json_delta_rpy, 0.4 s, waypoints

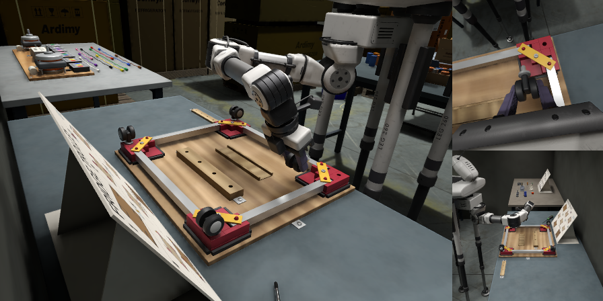R 507 234 67, -48 -12 -87, -26 97 0, 37. Base. Camera 917 778 420, -34 -83 -45, -93 36 5

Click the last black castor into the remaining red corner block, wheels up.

{"arm": {"position": {"x": -0.2, "y": -0.2, "z": 17.0}, "rotation": {"roll": -0.4, "pitch": 0.3, "yaw": 0.0}, "grip": 0.25}}
